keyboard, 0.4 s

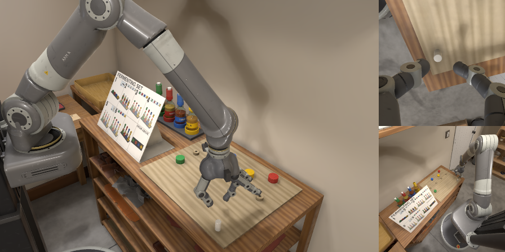R 94 669 701, 4 100 2, 94 -5 34, 34, tips 0 -30 176, 30 124 157, 0 27 178, -30 122 160. Base. Camera 796, 0 50 86, 100 -1 0

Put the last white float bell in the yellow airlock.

> d2 f13 s18 x1
